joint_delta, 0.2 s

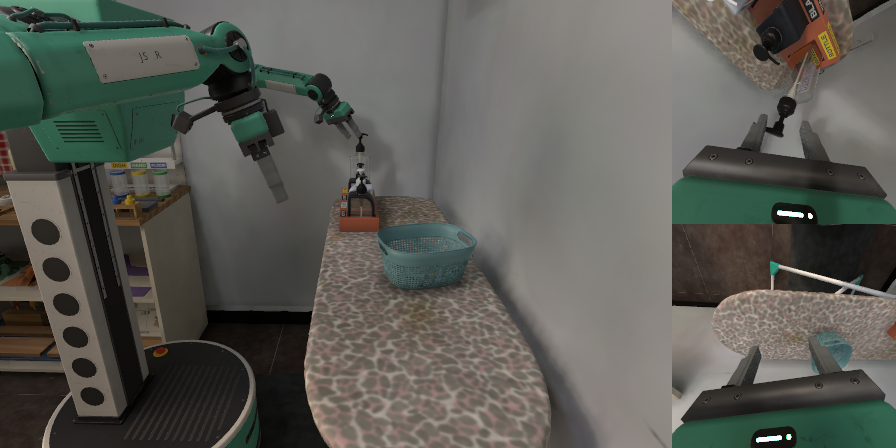R joints 65 73 -64 136 72 -83 47, 461 -297 1005, 33 8 -94, -25 97 0, 71. L joints 77 84 -87 110 52 -60 84, 586 553 973, 56 26 -79, -65 73 -21, 48. Torso joints 648. Base. Camera 579 -910 1170, -4 94 -35, 100 4 -1

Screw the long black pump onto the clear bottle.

L513479529457597446589500 B500500500
